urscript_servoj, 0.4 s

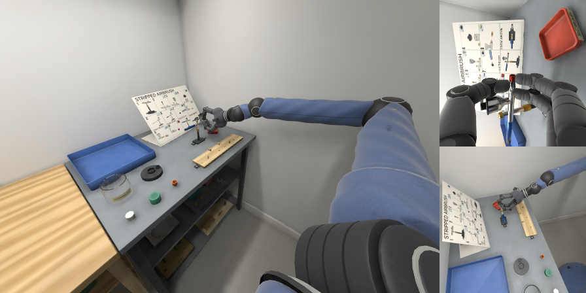R joints 120 78 -122 115 -20 -15 -79, 880 -451 112, 88 28 -39, -37 -12 -92, 6, tips 0 -16 159, 15 12 159, -15 13 158. Torso joints 450. Base. Camera 128 -59 467, 70 -47 -54, -56 -83 0
servoj([2.0944, 1.3664, -2.1265, 2.0096, -0.3533, -0.2584, -1.3841])
rq_move(245)
set_thumb([0.000, -0.016, 0.159])
set_index([0.015, 0.012, 0.159])
set_middle([-0.015, 0.013, 0.158])
set_torso([0.450])
set_base([0.000, 0.000, 0.0000])

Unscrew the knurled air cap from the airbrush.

servoj([2.0709, 1.3814, -2.1291, 2.0192, -0.2791, -0.2721, -1.4174])
rq_move(255)
set_thumb([0.000, -0.003, 0.151])
set_index([0.015, 0.003, 0.154])
set_middle([-0.015, 0.002, 0.153])
set_base([0.000, 0.000, -0.0003])
